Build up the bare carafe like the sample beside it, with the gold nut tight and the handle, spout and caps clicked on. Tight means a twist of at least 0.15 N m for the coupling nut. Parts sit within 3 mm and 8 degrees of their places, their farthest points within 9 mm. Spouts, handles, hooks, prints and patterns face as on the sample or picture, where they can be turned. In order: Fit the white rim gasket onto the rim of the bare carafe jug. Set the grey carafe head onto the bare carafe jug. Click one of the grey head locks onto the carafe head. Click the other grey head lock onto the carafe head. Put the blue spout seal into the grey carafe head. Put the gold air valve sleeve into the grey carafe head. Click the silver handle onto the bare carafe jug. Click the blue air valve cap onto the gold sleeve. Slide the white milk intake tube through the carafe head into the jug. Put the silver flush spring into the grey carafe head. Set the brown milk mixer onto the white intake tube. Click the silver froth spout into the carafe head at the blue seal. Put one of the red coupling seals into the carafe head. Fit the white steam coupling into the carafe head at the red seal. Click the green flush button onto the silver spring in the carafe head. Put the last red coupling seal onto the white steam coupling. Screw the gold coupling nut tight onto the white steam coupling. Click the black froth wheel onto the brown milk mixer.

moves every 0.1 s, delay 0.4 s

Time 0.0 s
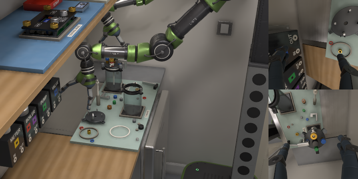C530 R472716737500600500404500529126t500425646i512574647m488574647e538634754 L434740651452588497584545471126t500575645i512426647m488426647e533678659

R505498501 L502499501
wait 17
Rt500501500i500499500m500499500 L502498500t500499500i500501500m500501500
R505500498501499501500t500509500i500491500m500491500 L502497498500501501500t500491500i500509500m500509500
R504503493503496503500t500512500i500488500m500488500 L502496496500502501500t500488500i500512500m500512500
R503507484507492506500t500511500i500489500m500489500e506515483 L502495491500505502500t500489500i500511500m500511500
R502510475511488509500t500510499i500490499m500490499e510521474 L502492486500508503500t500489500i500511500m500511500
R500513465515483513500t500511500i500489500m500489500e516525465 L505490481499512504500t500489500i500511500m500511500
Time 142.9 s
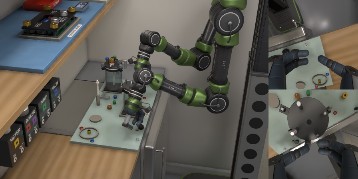C530 R512736675504600506558493581018t500483627i512518630m488519630e585722723 L502756616501600500443500418021t500520629i512482630m488481630e593728632

R504496506t500489510
R504489506t500488511
R504486504t500490509
R503488503t500492507
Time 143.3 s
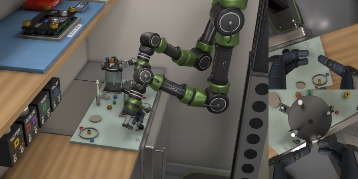C530 R512737674503600505558494581016t500486623i512518630m488519630e586722723 L502756616501600500443501418021t500520629i512482630m488481630e593728632

R502492501
Rt500504497
Rt500507494
hold
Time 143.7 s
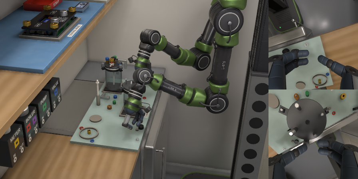C530 R513734676505600506558492581026t500475633i512518630m488519630e585722723 L501756616501600500443500418021t500520629i512482630m488481630e593729632

hold
R502497506t500498499i500504500m500503500 L501498505500501500500
R505496513500499501500 L501497510500502500500
R509497528499498501500 L502500522501506499500
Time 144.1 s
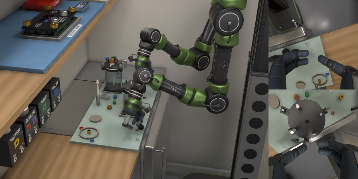C530 R513733676505600507558491581024t500478631i512518630m488519630e584721723 L502756616501600500443501418021t500520629i512482630m488481630e593729632

R513502542498496501500 L503506534502510498500
R515508556498495501500 L504514547503514496500
R515513563498495501500 L504520556504517495500
R513519566498495501500 L503523561504518495500
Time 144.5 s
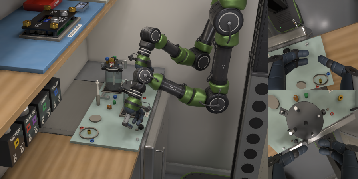C530 R513732678505600507558492581027t500477629i512521630m488521630e584721723 L501755618501600500442501419021t500520629i512482630m488481630e593729632

R511524566498495501500 L502524563505519496500
R508528565499495501500 L501521560505517496500
R506531563499495501500 L501517555505515497500
R504532562499495501500 L501512546504512497500
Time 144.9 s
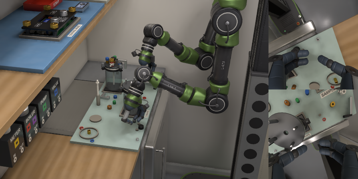C530 R517734692503600505554494584028t500477629i512522630m488522630e592725731 L502759630504600502432505427021t500520629i512482630m488481630e594729632

R503534562499495501500 L501509537503510498500
R503534563499496501500 L501508524
R503533563499496501500 L501508513
R504532562499496501500 L501506506501501500500
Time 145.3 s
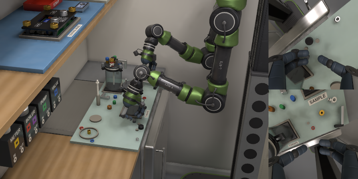C530 R519744716502600503549497587028t500477629i512522630m488522630e602728739 L502767651511599506418512443021t500520629i512482630m488481630e592729633

R505531559499495501500 L501504502
R505530552
R505528543500496501500
R504524529
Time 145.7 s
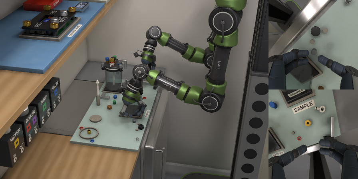C530 R520755737501600501544499590028t500477629i512522630m488522630e608728741 L502770659513599507415514450021t500520629i512482630m488481630e589728634

R503519517
R502512507
R501507503
R501503501
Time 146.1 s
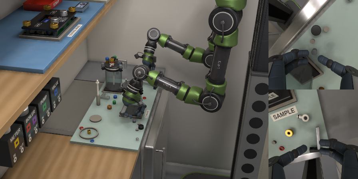C530 R521765753500600500540500592028t500477629i512522630m488522630e608728743 L502770660513599507415515450021t500520629i512482630m488481630e590728634

R501502500
hold
hold
hold
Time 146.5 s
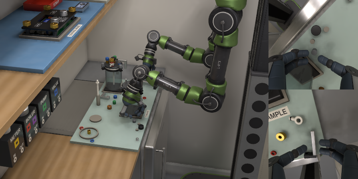C530 R521769756500600500540500592028t500477629i512522630m488522630e608728743 L502770660512599507415514450021t500520629i512482630m488481630e590728634

hold
hold
L500500499
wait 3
L501508499
L500515498t500498499i500502500m500501500
L500521498t500498500m500502500
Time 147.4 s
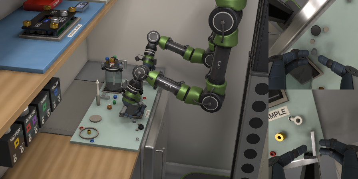C530 R521770756500600500540500592028t500477629i512522630m488522630e609728743 L502771660512599507415514450021t500520629i512482630m488481630e590728634

L500520499t500498499m500501500
L501514499t500501500i500500501
Lt500500501i500500501m500501500
Lt500500501i500500501
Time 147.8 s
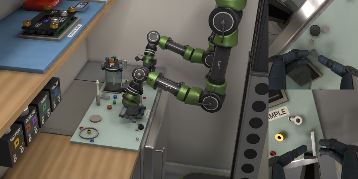C530 R521770756500600500540500592028t500477629i512522630m488522630e609728743 L502773659513599507415515450020t500519629i512482630m488482630e590728634

Li500500499
Li500500499
R500500499
hold
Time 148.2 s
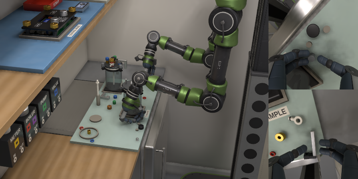C530 R521770756500600500540500592028t500477629i512522630m488522630e609728743 L502778659512599507415514450018t500518629i512483631m488483630e590728634

hold
Lt500495500i500505500m500505500
hold
Lt500495500
Li500505500
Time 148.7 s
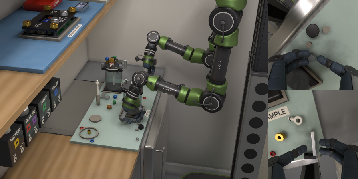C530 R521770756500600500540500592028t500477629i512522630m488522630e608728743 L502778659512599507415514450017t500518629i512483630m488484630e590728634

R501499500 Lt500499500i500501500m500501500
Lt500497498i500502499m500502499
Lt500496497i500502498m500503498
hold
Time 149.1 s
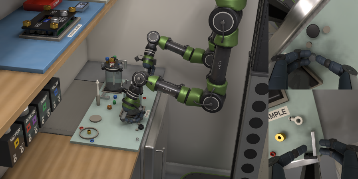C530 R521770756500600500540500592028t500477629i512522630m488522630e608728743 L502778659512599507415514450010t500514629i512487631m488487630e590728634

L501496500t500496498i500503498m500503499
L501489500
L501485498500495501500i500503499
L501486495499487503500
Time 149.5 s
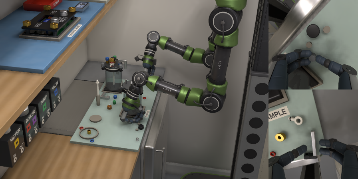C530 R521770756500600500540500592028t500477629i512522630m488522630e608728743 L502778659512599507415514450009t500513629i512488631m488487630e590729634

L500490491498476506500
L499494488498467508500
L496496486499460510500
L493498485501456511500
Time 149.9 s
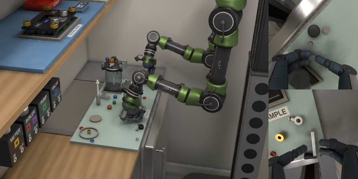C530 R521770756500600500540500592028t500477629i512522630m488522630e608728743 L502776659512599507415514449008t500513629i512488630m488488630e590728634

L490499485503454511500
L487500486505454511500
L485500487506455511500
L483501488508455511500
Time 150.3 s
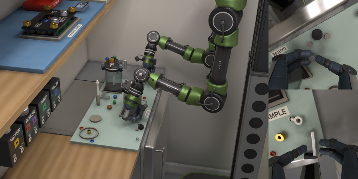C530 R521770756500600500540500592028t500477629i512522630m488522630e608728743 L501773656502600508435508425008t500513629i512488630m488488630e591729633

L481501489510455511500
L478501490512455511500
L476500492514456510500
L474500494516457510500
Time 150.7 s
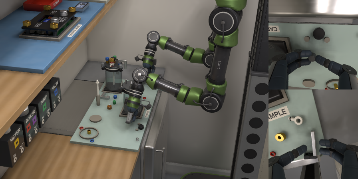C530 R521770756500600500540500592028t500477629i512522630m488522630e608728743 L497773651485598510479506402008t500513629i512488630m488488630e589728634

L472499496518457509500
L472498497519457508500
L471497500520458507500
L471495502521458506500
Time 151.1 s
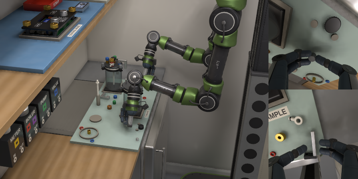C530 R521770756500600500540500592028t500477629i512522630m488522630e608728743 L490774648468594510527519406008t500513629i512488630m488488630e585728635

L471493505523458504500
L472490507523458502500
L474488510524459500500
L476485513523459498500
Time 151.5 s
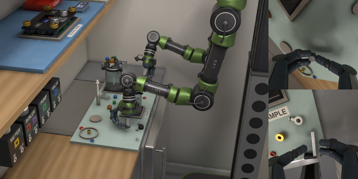C530 R521770756500600500540500592028t500477629i512522630m488522630e608728743 L480773647454588510564540434008t500513629i512488630m488488630e578727636

L480482515523459496500
L485479517522459494500t500497499i500503498m500504498
L490476519521459492500
L495474521520459490500
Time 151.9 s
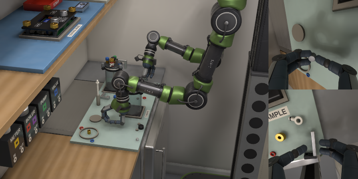C530 R521770756500600500540500592028t500477629i512522630m488522630e608728743 L470771649447584508582554481008t500513629i512488630m488488630e570726636

L500472522519458488500
L505469523517458487500
L510468523515458485500
L515467523512457484500
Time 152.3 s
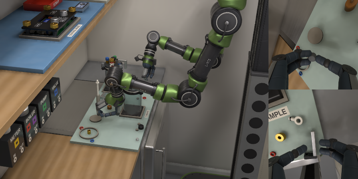C530 R521770756500600500540500592028t500477629i512522630m488522630e609728743 L464765655448585505582548533008t500513629i512488630m488488630e563724636

L520465523510457484500
L524465523507456484500
L528464523505457484500
L531465522503457483500
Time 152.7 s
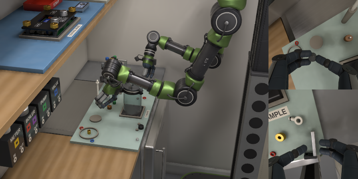C530 R521770756500600500540500592028t500477629i512522630m488522630e609728743 L465756662459591500561527575008t500513629i512488630m488488630e560722637

L532466521501459484500
L532470518499463486500
L528475514497470489500
L522482510497477491500
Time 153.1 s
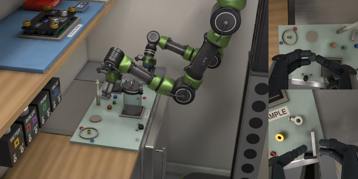C530 R521770756500600500540500592028t500477629i512522630m488522630e609728743 L472745669478597493521512597008t500513629i512488630m488488630e559722640

L515491507498485494500
L509500503
L505506501
L502507500
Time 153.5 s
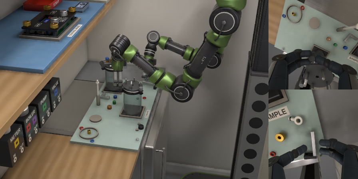C530 R521770756500600500540500592028t500477629i512522630m488522630e609728743 L482735675498599488481511598008t500513629i512488630m488488630e558721643

L501505499
hold
hold
hold
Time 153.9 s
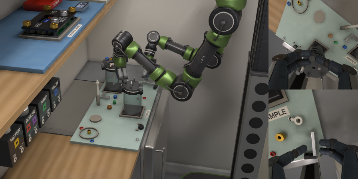C530 R521770756500600500540500592028t500477629i512522630m488522630e609728743 L486733677504599486470514594008t500513629i512488630m488488630e558721644

hold
hold
hold
L501499500500499500500
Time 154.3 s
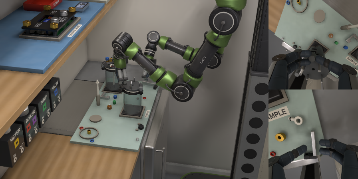C530 R521770756500600500540500592028t500477629i512522630m488522630e609728743 L486735677505599486470514594008t500513629i512488630m488488630e559721644

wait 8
L501500499
L501502499
L502504499499500499500
L502506499
L502507499
L501507500
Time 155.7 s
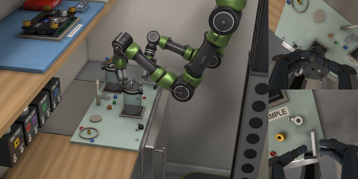C530 R521770756500600500540500592028t500477629i512522630m488522630e609728743 L486735677505599486469515594008t500513629i512488630m488488630e559721644

L501507500
L501507500
L501506499
Li500502500m500504498
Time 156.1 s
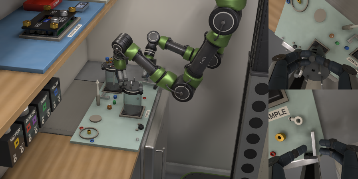C530 R521770756500600500540500592028t500477629i512522630m488522630e609728743 L486736677506599485469516594008t500513629i512488630m488488630e559721644

hold
hold
L501500499t500498500i500501500m500502499
L501499499t500499500m500501500
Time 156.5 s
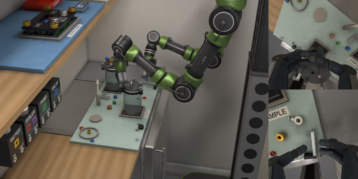C530 R521770756500600500540500592028t500477629i512522630m488522630e609728743 L486739677506599485469516594008t500513629i512488630m488488630e560722644

Lt500502500i500499499m500499500
L501498499t500503500i500497500m500497500
L501493499t500504500i500496500m500496500
L501488499t500504500i500496500m500496500
L501486500m500497500
L501488500t500502500i500498500m500498500
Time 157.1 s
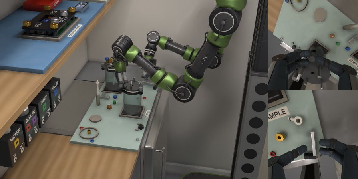C530 R521770756500600500540500592028t500477629i512522630m488522630e608728743 L486739677506599485469516594010t500514629i512487630m488487630e560722644

L501491500
L501495499m500499500
L502498494503500501500i500499500
L504500488505500502500
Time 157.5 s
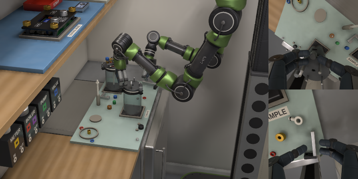C530 R521770756500600500540500592028t500477629i512522630m488522630e608728743 L486736677506599485469516594018t500518629i512483630m488483630e559721644

L505501486506500503500
L505501487
L503500492503500502500
hold
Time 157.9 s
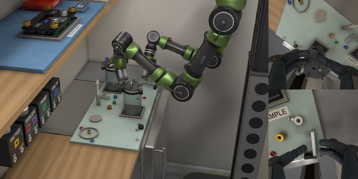C530 R521770756500600500540500592028t500477629i512522630m488522630e609728743 L486734676505599487469514594020t500519629i512482630m488482630e558721644

L501500499
hold
hold
hold
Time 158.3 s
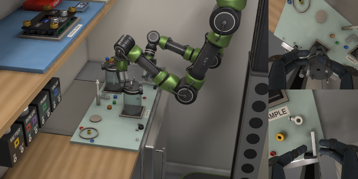C530 R521770756500600500540500592028t500477629i512522630m488522630e609728743 L487734673503600492469509595020t500519629i512482630m488482630e562723641

L501504499
L501508499
L501512499
L502515499
L502518499499500499500t500503503
L502520498t500504504
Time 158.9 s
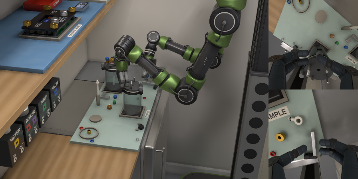C530 R521770756500600500540500592028t500477629i512522630m488522630e609728743 L487735673502600492469508595020t500519629i512482630m488482630e562723641

Lt500506506
L503516496t500509508
L504506495t500511511
L504497495t500513512
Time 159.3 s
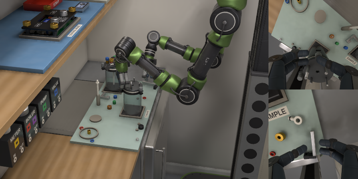C530 R521770756500600500540500592028t500477629i512522630m488522630e608728743 L487737673501600493469507595016t500515625i512482630m488482630e563723641

L504490495t500514512
L503488496t500513510
L502490497t500511507
hold
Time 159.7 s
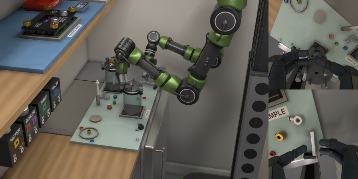C530 R521770756500600500540500592028t500477629i512522630m488522630e608728743 L487737674501600493469507595014t500513623i512482630m488482630e563723641

Lt500503500
Lt500494495
Lt500491494
Lt500492495
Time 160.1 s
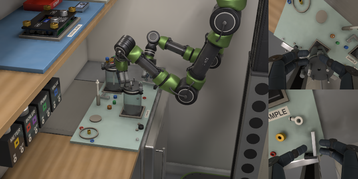C530 R521770756500600500540500592028t500477629i512522630m488522630e608728743 L487734672502600492469508595024t500523634i512482630m488482630e562723641

hold
L500498498500499500500
L498495495500497501500
L494495489501494502500
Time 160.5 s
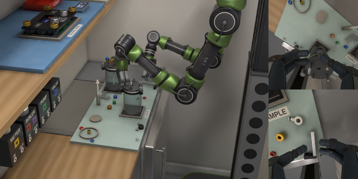C530 R521770756500600500540500592028t500477629i512522630m488522630e609728743 L487733672503600492469509595025t500524632i512482630m488482630e562723641

L490499482501489503500
L485505474502484504500
L482511468502480504500
L479517464502478505500
